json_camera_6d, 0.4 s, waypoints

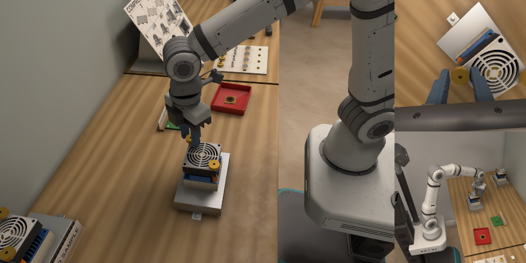R -17 15 701, 6 70 71, 66 51 -55, 31. Camera 650, -6 -70 -71
{"arm": {"position": [-0.017, 0.015, 0.701], "rotation": [0.749, -0.504, 0.429, 0.659, 0.509, -0.553], "gripper": 0.031}}

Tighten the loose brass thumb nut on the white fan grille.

{"arm": {"position": [-0.016, 0.016, 0.701], "rotation": [-0.047, -0.713, 0.699, 0.997, -0.072, -0.007], "gripper": 0.038}}
